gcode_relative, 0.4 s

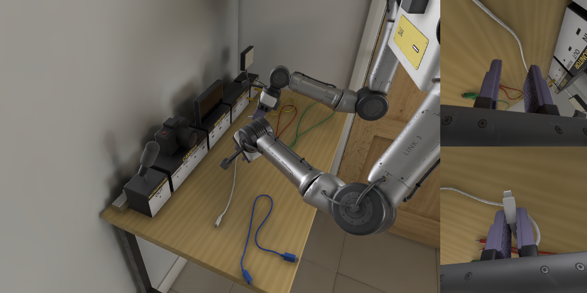R 457 -164 854, 40 24 -89, 4 -97 -24, 11. L 483 62 867, 23 -54 -81, 62 -56 55, 30. Base. Camera 413 824 1493, 15 -77 -62, -98 -17 -2

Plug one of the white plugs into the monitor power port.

T1 G91 G1 X24.6 Y-11.6 Z-1.7 A-9.3 B-3.0 C-12.5 S0.3
T2 G91 G1 X17.5 Y77.0 Z-6.1 A10.3 B8.3 C9.6 S30.4
